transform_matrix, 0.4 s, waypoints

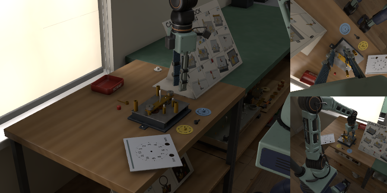R 448 -27 105, 0 0 -100, -84 54 0, 34. Base. Camera -146 1007 671, 51 -72 -46, -82 -58 0
matrix: -0.544 -0.839 0.003 0.448 -0.839 0.544 0.000 -0.027 -0.002 -0.003 -1.000 0.105; gripper: 0.034
base: 0.000 0.000 0.000

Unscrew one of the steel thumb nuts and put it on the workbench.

matrix: -0.920 -0.391 0.007 0.469 -0.391 0.920 0.002 -0.018 -0.007 -0.001 -1.000 0.099
